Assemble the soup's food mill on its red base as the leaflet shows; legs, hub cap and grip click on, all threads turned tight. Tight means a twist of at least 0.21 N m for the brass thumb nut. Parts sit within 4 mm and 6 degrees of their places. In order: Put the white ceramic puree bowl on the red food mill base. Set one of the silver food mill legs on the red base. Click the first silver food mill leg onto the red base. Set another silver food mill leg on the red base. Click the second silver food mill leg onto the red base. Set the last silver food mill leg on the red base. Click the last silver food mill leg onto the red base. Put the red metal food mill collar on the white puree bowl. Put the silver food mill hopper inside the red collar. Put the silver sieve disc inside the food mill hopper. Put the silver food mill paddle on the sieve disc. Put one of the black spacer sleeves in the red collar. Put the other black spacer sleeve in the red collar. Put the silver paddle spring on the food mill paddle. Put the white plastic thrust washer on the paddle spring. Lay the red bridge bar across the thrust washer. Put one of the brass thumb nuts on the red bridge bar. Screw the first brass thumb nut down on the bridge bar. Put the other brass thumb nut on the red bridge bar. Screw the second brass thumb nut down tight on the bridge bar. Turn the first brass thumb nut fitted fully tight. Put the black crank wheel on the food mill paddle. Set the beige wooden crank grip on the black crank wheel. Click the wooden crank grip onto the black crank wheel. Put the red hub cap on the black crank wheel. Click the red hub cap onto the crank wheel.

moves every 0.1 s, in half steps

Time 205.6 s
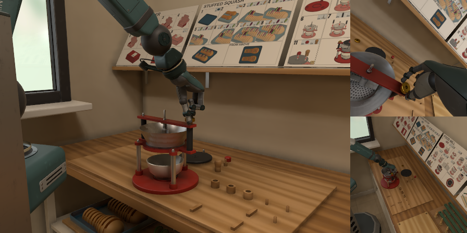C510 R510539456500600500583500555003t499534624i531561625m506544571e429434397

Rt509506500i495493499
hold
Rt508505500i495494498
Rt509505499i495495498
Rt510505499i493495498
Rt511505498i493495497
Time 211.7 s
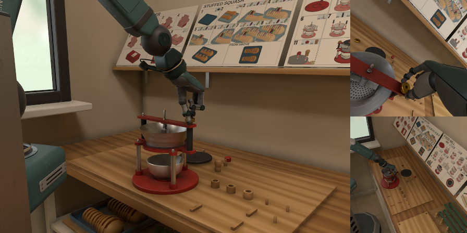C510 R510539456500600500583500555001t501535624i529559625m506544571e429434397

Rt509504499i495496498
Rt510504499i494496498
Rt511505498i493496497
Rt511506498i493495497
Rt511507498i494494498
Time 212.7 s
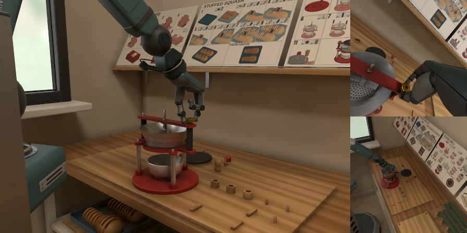C510 R510539456500600500583500555014t514527625i515567626m506544571e429434397

Rt493498500i506502500
Rt487502500i512497500
Rt485507500i514493500
Rt489509500i510492500
Rt497509499i503492499
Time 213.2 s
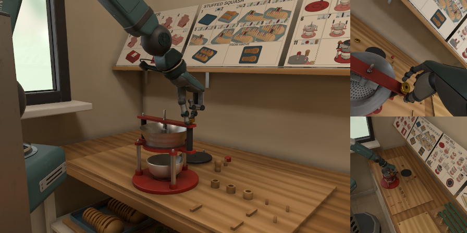C510 R510539456500600500583500555012t500528625i529566626m506544571e429434397

Rt504510499i497491498
Rt508510499i495490498
Rt509506500i496493499
R500500500t509505500i496494499
Rt509504500i495495498
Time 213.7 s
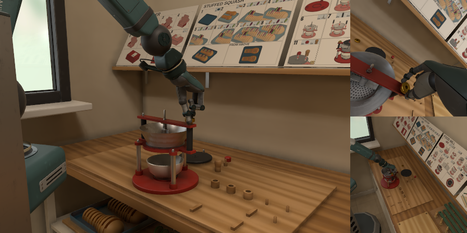C510 R510539456500600500583500555002t501534625i529560626m506544571e429434397

Rt510504499i494495497
Rt511505498i493495497
Rt511506498i493495497
Rt511507498i493494498
Rt510508498i494493498
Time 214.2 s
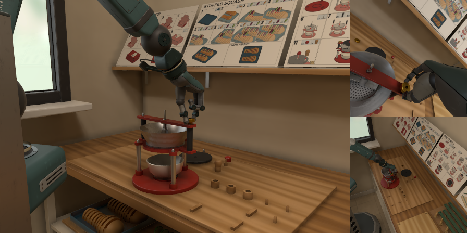C510 R510539456500600500583500555009t507530625i521564625m506544571e429434397

Rt509509498
Rt504499500i497501500
Rt502496500i499504500
Rt501495500i500505500
Rt497497500i504503500
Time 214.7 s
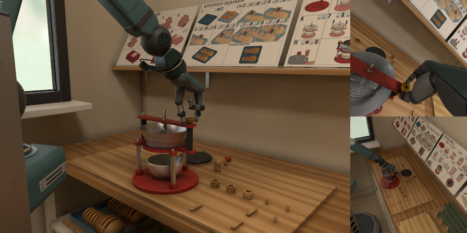C510 R510539456500600500583500555016t514526625i515569626m506544571e429434397

Rt490501500i510499500
Rt485505500i514495500
Rt486508500i513492500
Rt493508499i506492499
Rt502510499i499491499
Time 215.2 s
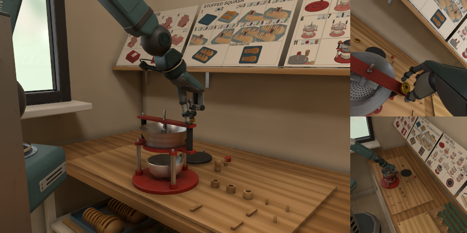C510 R510539456500600500583500555008t497531625i531563626m506544571e429434397

Rt508511499i495490498
Rt509506500i495493499
hold
Rt508504500i495495498
Rt509504499i495495497
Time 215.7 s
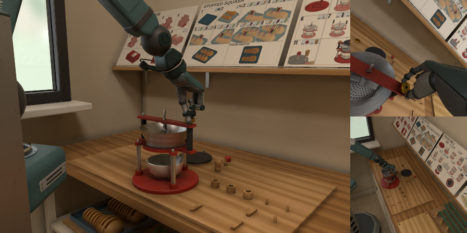C510 R510539456500600500583500555003t501534625i528560626m506544571e429434397

Rt511504499i494495498
Rt512505498i494495497
Rt512506498i493494498
Rt511508498i494493498
R500500500t510509498i495492498
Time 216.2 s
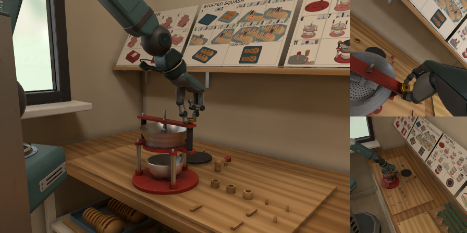C510 R510539456500600500583500555011t510529625i519565626m506544571e429434397

Rt505500500i496501500
Rt503498500i498503500
Rt502496499i499505499
Rt499497499i502503499
Rt493499500i508501500
